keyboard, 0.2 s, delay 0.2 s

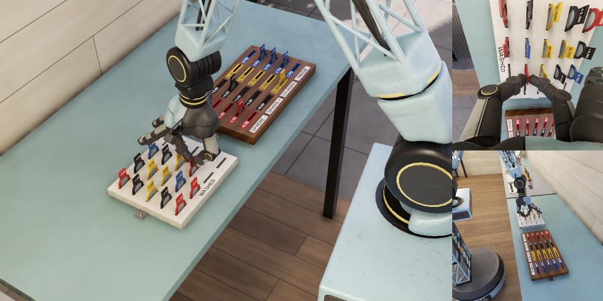R -115 927 963, -9 99 6, -84 -11 53, 1, tips 0 -13 176, 30 120 161, 0 11 178, -30 125 157. Camera 996, -3 69 73, 100 4 0

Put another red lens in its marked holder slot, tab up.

> r12 x1 thumb 0 6 -2 index 0 -7 5 middle 0 -10 -5 ring 0 -6 5
